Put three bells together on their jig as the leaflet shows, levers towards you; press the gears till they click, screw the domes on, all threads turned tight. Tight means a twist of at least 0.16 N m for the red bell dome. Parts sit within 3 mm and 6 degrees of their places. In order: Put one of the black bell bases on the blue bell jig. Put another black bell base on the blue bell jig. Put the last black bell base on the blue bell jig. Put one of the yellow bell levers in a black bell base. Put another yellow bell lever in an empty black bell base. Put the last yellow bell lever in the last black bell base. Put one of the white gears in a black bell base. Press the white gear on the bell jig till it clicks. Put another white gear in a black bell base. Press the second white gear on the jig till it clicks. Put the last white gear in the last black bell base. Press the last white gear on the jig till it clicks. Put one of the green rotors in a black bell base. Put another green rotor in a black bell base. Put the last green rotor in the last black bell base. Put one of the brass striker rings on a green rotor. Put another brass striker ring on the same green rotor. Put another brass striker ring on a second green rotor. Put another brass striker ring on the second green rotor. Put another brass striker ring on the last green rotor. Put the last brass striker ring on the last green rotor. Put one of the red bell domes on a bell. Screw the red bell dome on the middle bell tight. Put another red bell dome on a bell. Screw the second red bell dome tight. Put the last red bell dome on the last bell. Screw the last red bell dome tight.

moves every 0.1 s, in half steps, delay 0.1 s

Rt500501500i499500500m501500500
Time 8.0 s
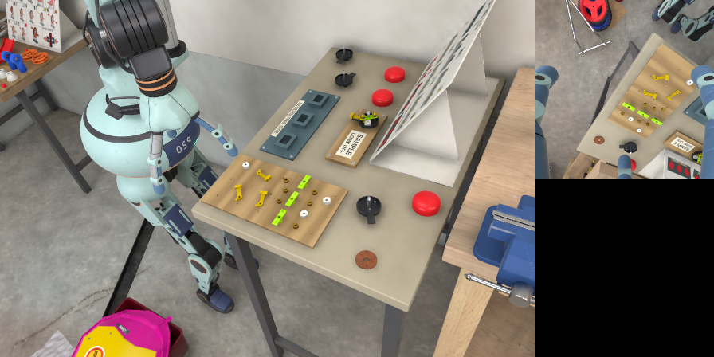C546 R444629392501600500550500587142t500418647i571541647m429541647e411527463

R502496501t500512500i490494500m510494500
R504492500
R513490500t500510499i491495499m509495499
R528492502t500507499i491495499m509495499
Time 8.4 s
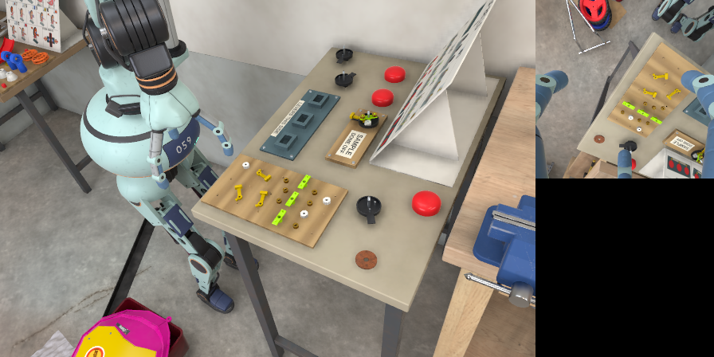C546 R446627392501600500550500587123t500430647i560535647m440535647e411527464

R543502503500502500500t500506500i490495500m510495500
R558516504500504500500t500505500i490494500m510494500
R570526502500506500500t500506500i489494500m511494500
R578532504500506500500t500507500i490494500m510494500
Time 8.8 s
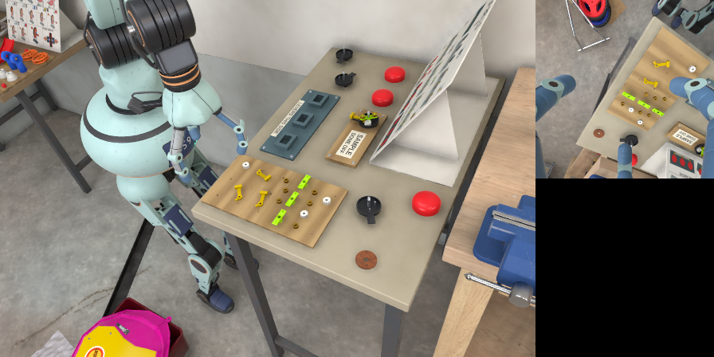C546 R460631393500600500553500585096t500439646i546527647m454527647e416529460

R581536506501508498500t500508500i490494500m510494500
R581538506501508498500t500509500i490494500m510494500
R580540505500506500500t500509500i496497500m504497500
R580540505498506499500t500509500i496497500m504497500
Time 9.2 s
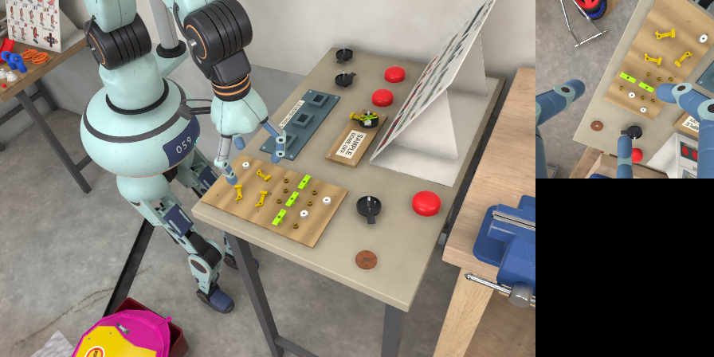C546 R476638394499600500556500583076t500449646i537522647m463522647e426535454

R581542503499508497500t500511500i497498500m503498500
R580544505499508497500t500502500i494497499m506497499
R580544505501506498500t500509498i484491496m516491496
R580544505501506498500t500504499i496498499m504498499
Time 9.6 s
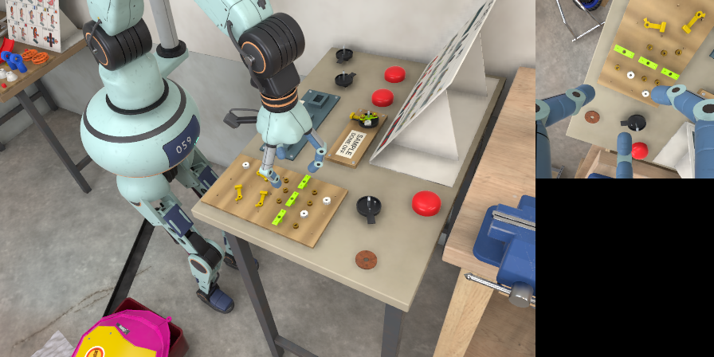C546 R496649396500600500561500579053t500459646i527516645m473516645e437544448

R578546504498508499500t500512498i490495497m510495497
R578546504498508499500t500500501i508505502m492505502
R578548504501506498500
R575550505501506498500
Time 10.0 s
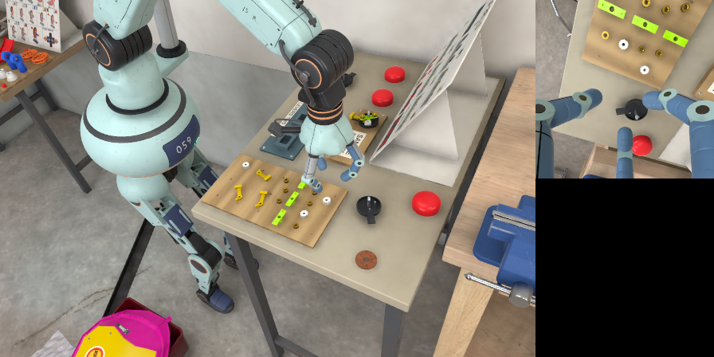C546 R511658397499600500565500576056t500462646i531518646m469518646e449556444

R567548503498506499500
R561546503498506499500
R546542502
R528538502
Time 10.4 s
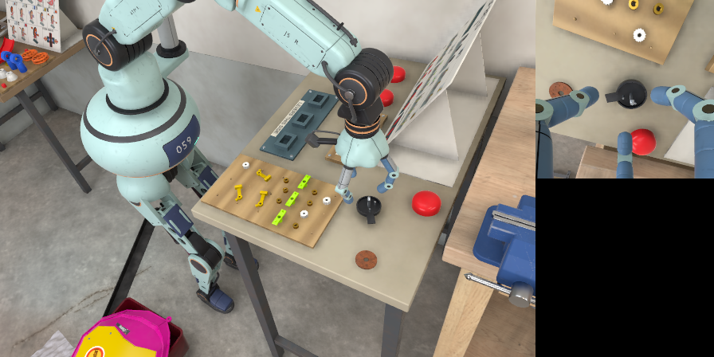C546 R525669398499600500568501573062t500461646i534520646m466520646e459568442

R515530501
R506522501
R502510501
R500504500
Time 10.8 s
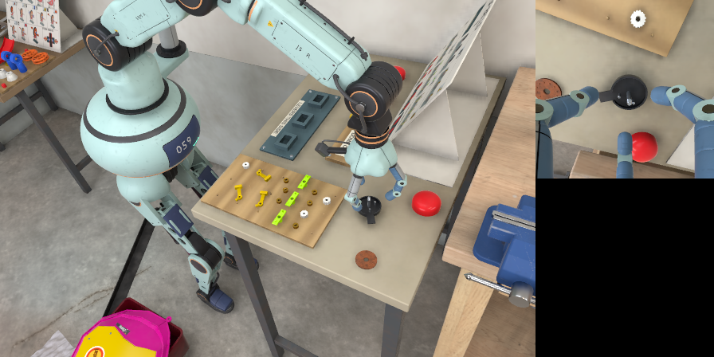C546 R526673398500600500568500573062t500461646i534520646m466520646e461572442

hold
hold
R500516504
R501532507501498498500
R501538507
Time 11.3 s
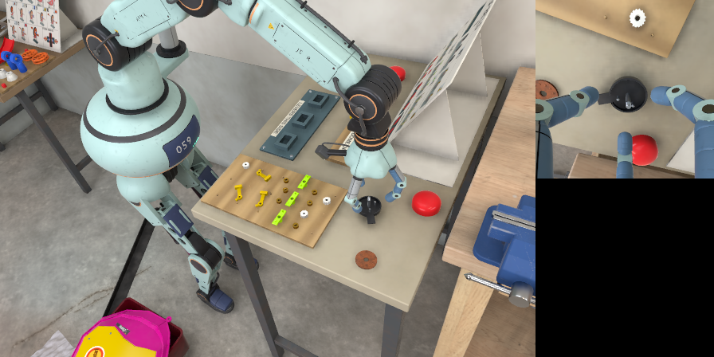C546 R526678399500600500568500574062t500461646i534520646m466520646e462573441

R501536503
R499532502
R500522500
R500510500
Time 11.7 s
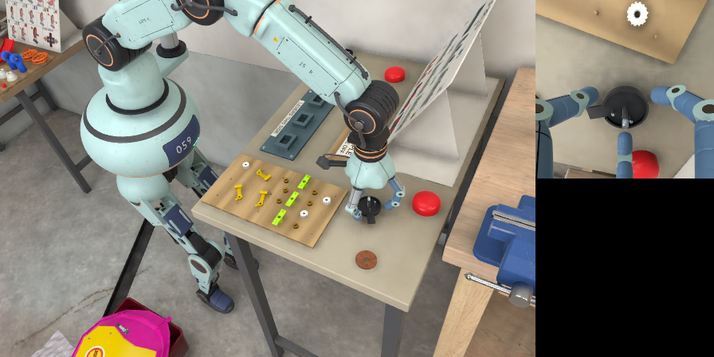C546 R526684399500600500568500574062t500461646i534520646m466520646e463576441

hold
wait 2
Rt500504500i496497500m504497500
hold
Rt500504500
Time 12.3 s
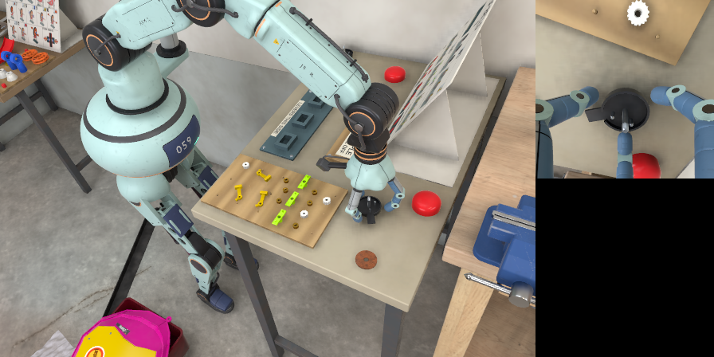C546 R526684399500600500568500574058t500463646i532519646m468519646e463577441

Rt500504500i496498500m504498500
Rt500504500i496498500m504498500
Rt500504500i496498500m504498500
Rt500499500i499500500m501500500
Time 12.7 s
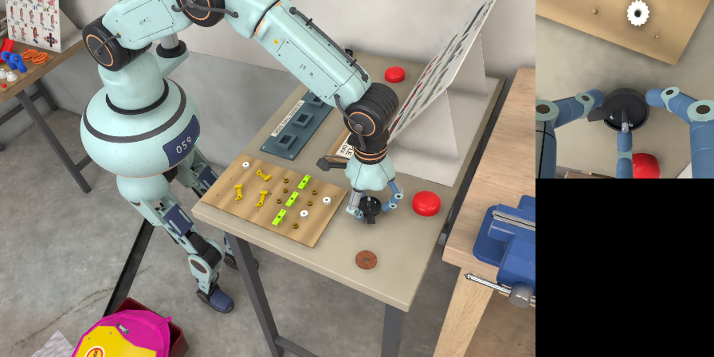C546 R526684399500600500568500574049t500468647i528516647m472516647e463577441

Rt500504499i495497498m505497498
Rt500508497i489494496m511494496
Rt500511497i486492495m514492495
hold
Rt500510497
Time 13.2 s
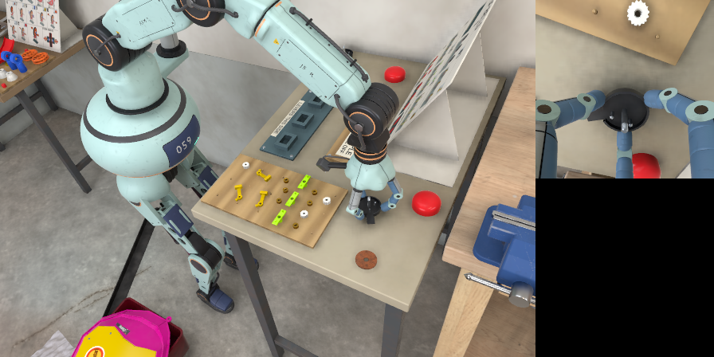C546 R526684399500600500568500574046t500469646i527516646m473515646e463577441

hold
hold
R500492500
R498482504500502500500
R492470512500508500500
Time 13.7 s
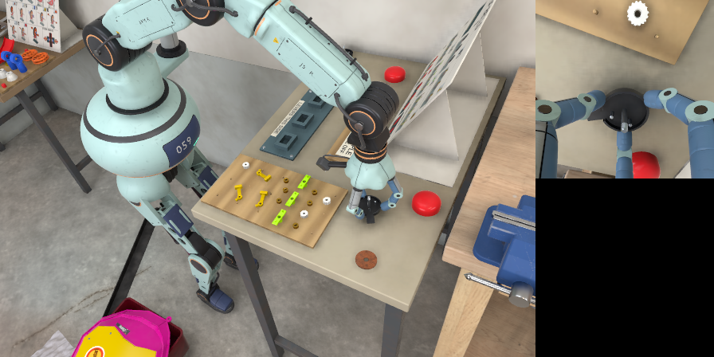C546 R526681400501600500569499573046t500469646i527515646m473515646e463575441

R484460524500518500500
R474458536500536500500
R464462547500554500500
R455468556499566502500
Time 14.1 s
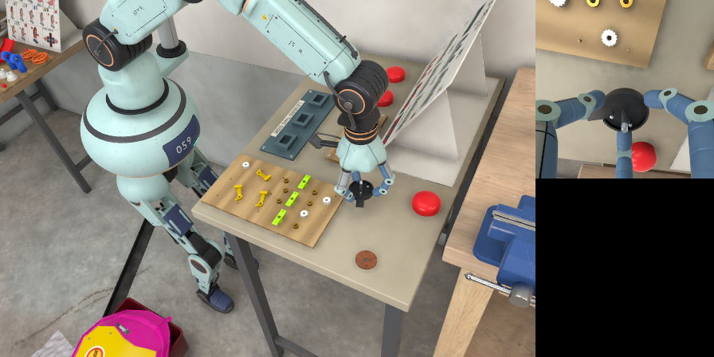C546 R521674407501600500585499553046t500469646i527515646m473515646e458563446

R452474563501572503500
R450478567502576501500
R449482569500576500500
R447488570500578500500
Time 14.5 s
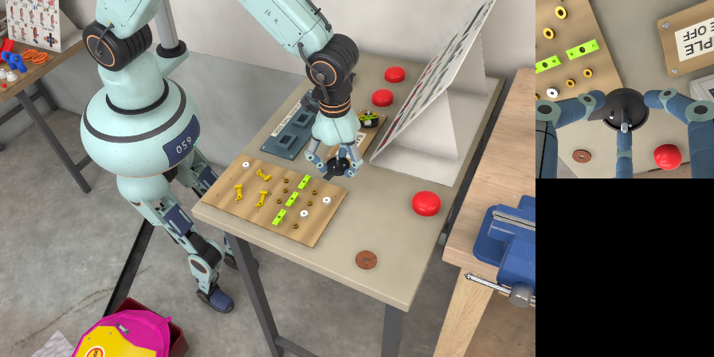C546 R508668423501600499600499492046t500469646i527515646m473515646e450550455

R448496571502578501500
R447500570502578501500
R448504571502576501500
R447506568502576501500
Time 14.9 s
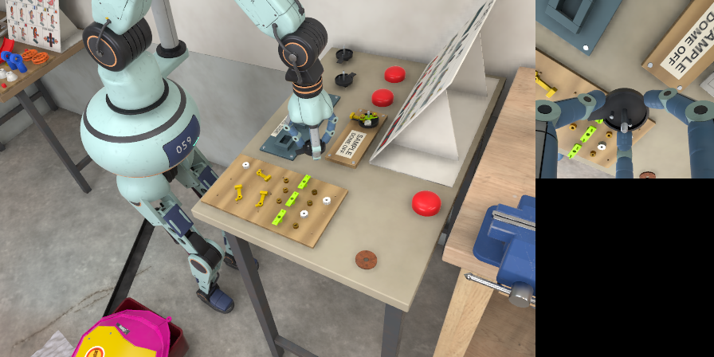C546 R496669439501600500578499438046t500469646i527515646m473515646e443541462

R450508567502574501500
R453510562500570500500
R457514557499562502500i488492496
R464518547502544501500
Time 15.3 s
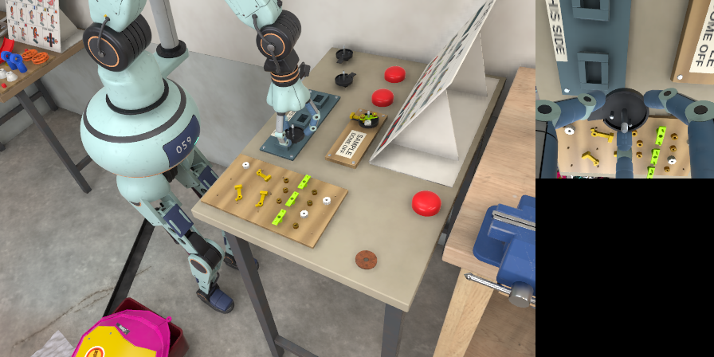C546 R486671452500600499540499408046t500469646i527515646m473515646e439537468

R470522539502530501500
R481522526500516500500
R492518512500506500500
R498510504
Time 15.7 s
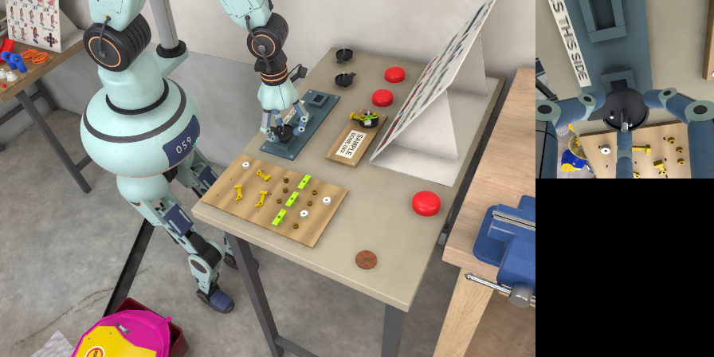C546 R483675457500600499529499404046t500469646i527515646m473515646e440537469

hold
hold
hold
R499502502
R500506504502498501500
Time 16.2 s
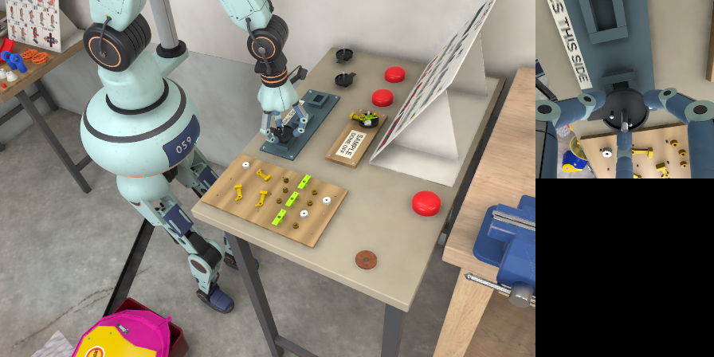C546 R483676457500600500530500405046t500469646i527515646m473515646e440537469

R501508507502496501500
R503508508
R502508505501498498500
R501510503
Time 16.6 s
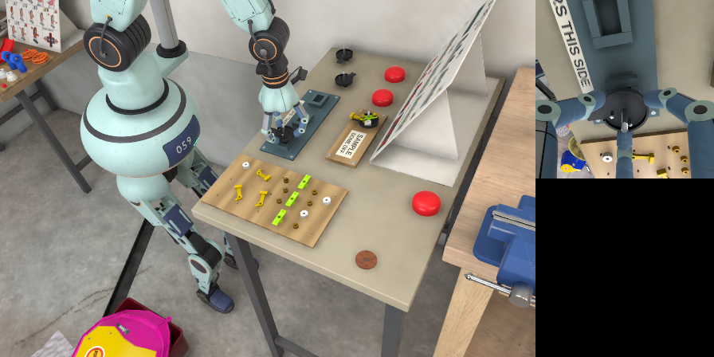C546 R483678458500600500532500405046t500469646i527515646m473515646e442538469

R500512500
R500512500
R500510500
R500510500
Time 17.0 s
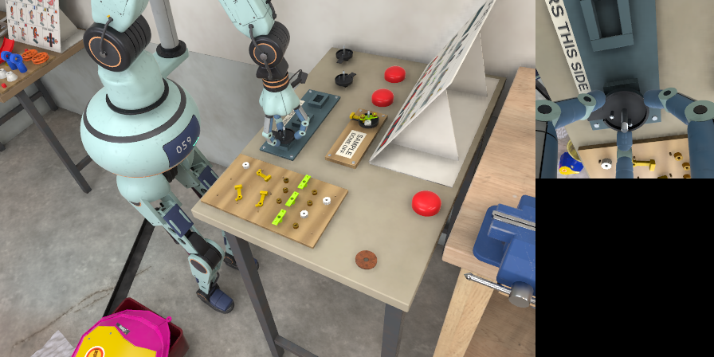C546 R483680458500600501532500405046t500469646i527515646m473515646e444540468

R500510500
R500508500
R500504500
hold
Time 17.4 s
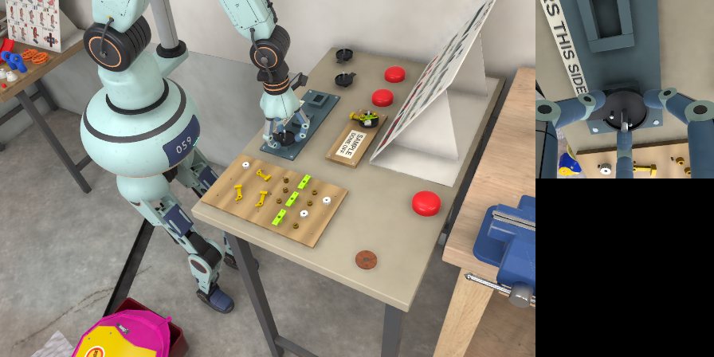C546 R483682458500600501532500405046t500469646i527515646m473515646e445541468

hold
Rt500506498i493496498m507496498
Rt500501500i499500500m501500500
Rt500498500i502501500m498501500
Rt500496500i503502500m497502500
Rt500493500i506503500m494503500
Ri506503500m495503500
Ri504502500
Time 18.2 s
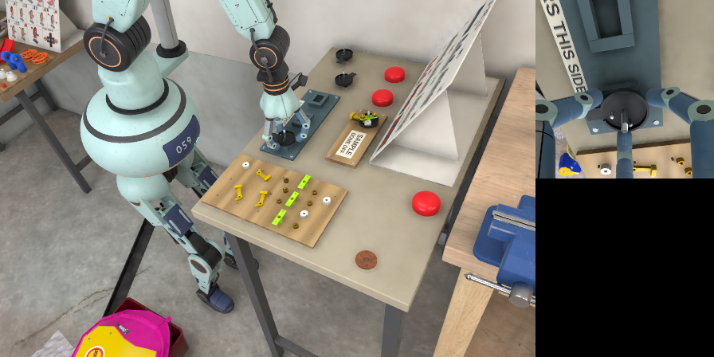C546 R483682458500600501532500405059t500462646i533519646m467518646e445541468

hold
R500498500
R500490500
R500480500
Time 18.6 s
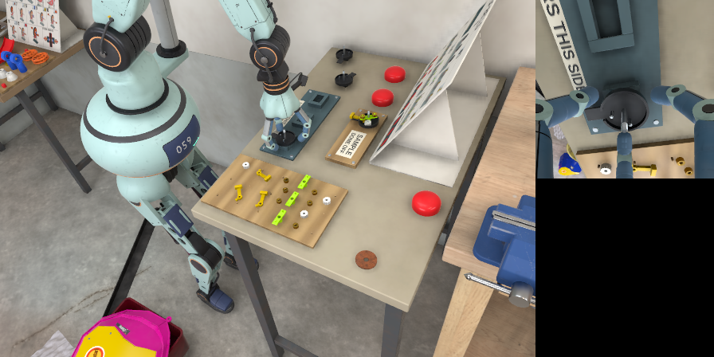C546 R483681458501600501532500405062t500461646i534519646m466519646e444540468

R500474500
R501464503
R503448504
R516442521500502500500
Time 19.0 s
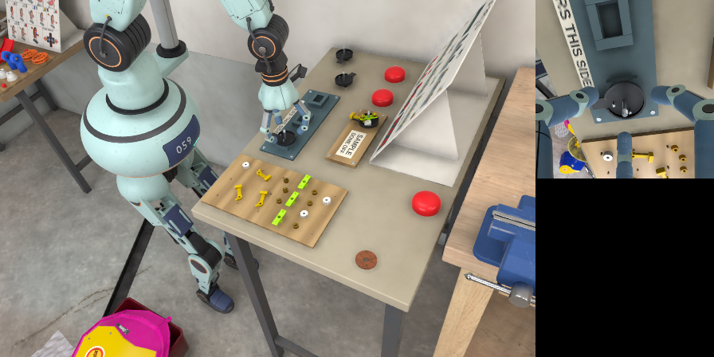C546 R484671459501600501531500405062t500461646i534519646m466519646e438536471

R539454552499506502500
R561472576499510502500
R571486587500512500500
R574494591502512501500
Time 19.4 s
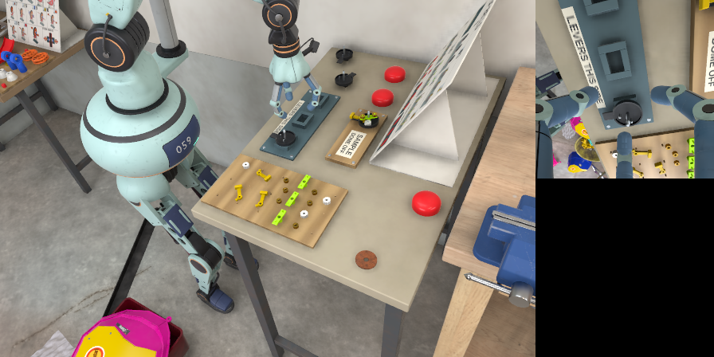C546 R495665474500600500525500403062t500461646i534519646m466519646e439535478

R573498593502514501500
R573504593501514498500
R573508593501512498500
R572512590501512498500
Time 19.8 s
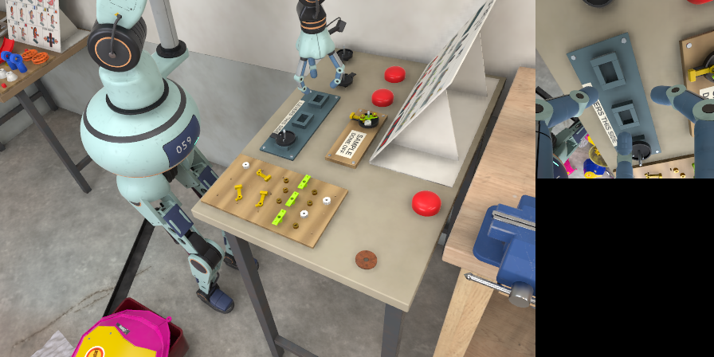C546 R513666497499600500514500401062t500461646i534519646m466519646e449542486

R570516589501514498500
R562522579501512498500
R548528561503508499500
R532532540
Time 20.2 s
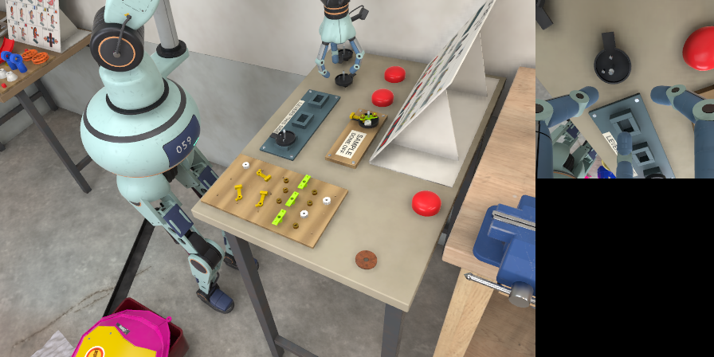C546 R524670512499600500507500400062t500461646i534519646m466519646e460551495

R516528519
R505520504
hold
hold
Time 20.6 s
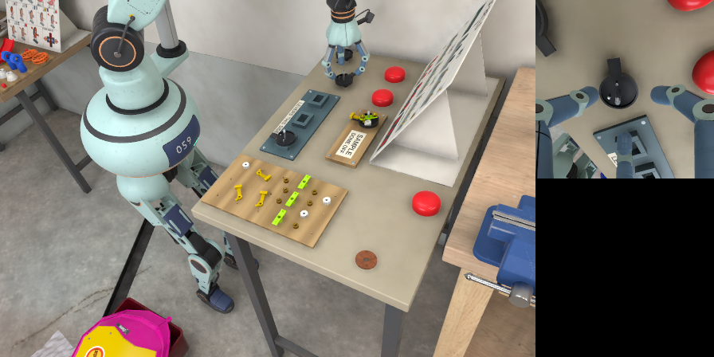C546 R526675514500600501507501400062t500461646i534519646m466519646e463555496

hold
R501508503498508499500
R501514507498518499500
R499516511500520500500
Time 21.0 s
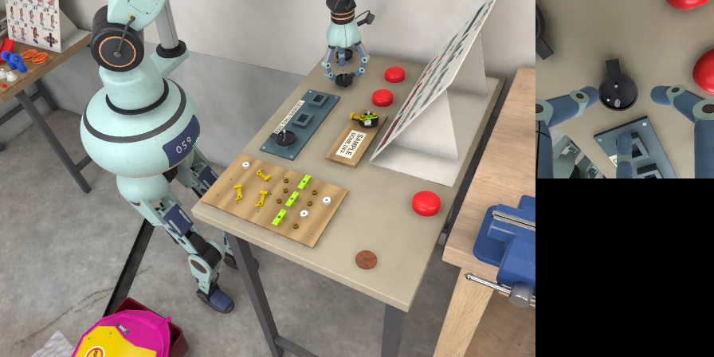C546 R526677515500600500498500400062t500461646i534519646m466519646e463555497

R498518508500518500500
R499526506500516500500
R499530506500514500500
R500526504
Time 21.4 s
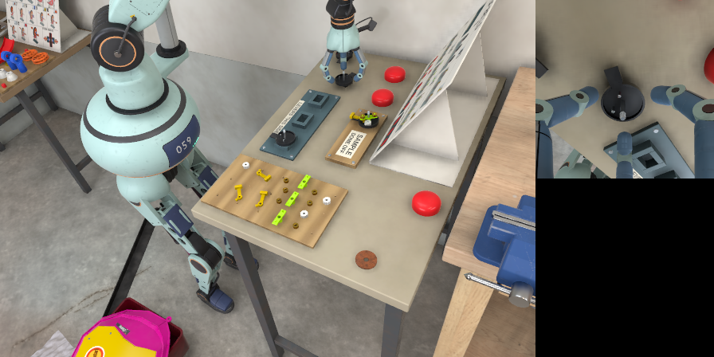C546 R526682517500600500487500401062t500461646i534519646m466519646e465558498

R502518501
R501510498
hold
hold
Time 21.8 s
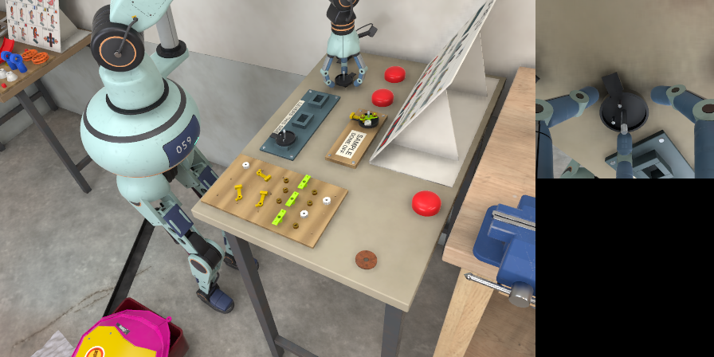C546 R526684517500600500487500401062t500461646i534519646m466519646e466560498

hold
Rt500504500i496498500m504498500
hold
Rt500504500i496498500m504498500
Rt500504500i496498500m504498500
Rt500504500i496498500m504498500
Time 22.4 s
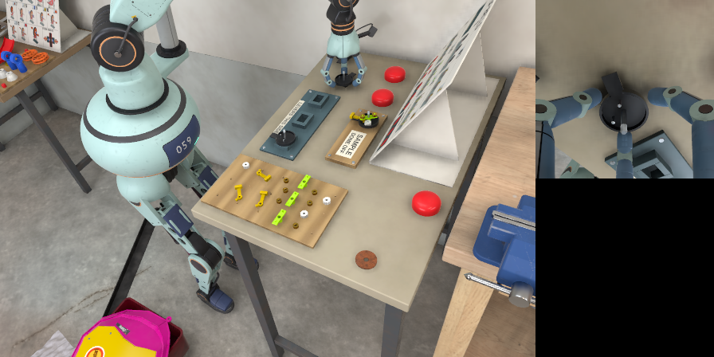C546 R526684517500600500487500401054t500465646i530517646m470517646e466560498

Rt500504500i496498500m504498500
Rt500499500i496498500m499500500
Rt500502499i496498499m503498499
Rt500507498i492495497m509495497
Rt500512497i488493495m515492495
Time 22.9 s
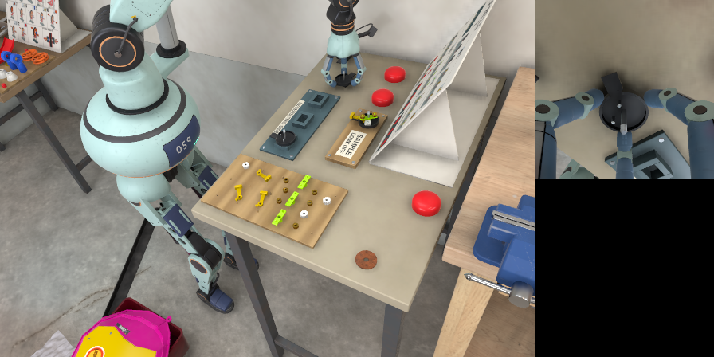C546 R526684517500600500487500401047t500468646i527515646m472516646e466560498

Rt500511497i487493495
hold
hold
R500492500
R496482498500498500500
